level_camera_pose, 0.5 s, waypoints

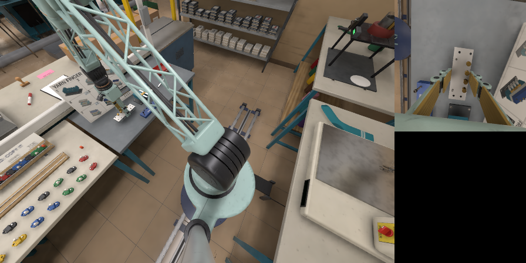R -547 786 640, 1 100 0, -86 1 51, 55. Base. Camera 1653, 0 86 51, 100 0 0
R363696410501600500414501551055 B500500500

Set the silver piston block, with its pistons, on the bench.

R364701410500600500414500551046
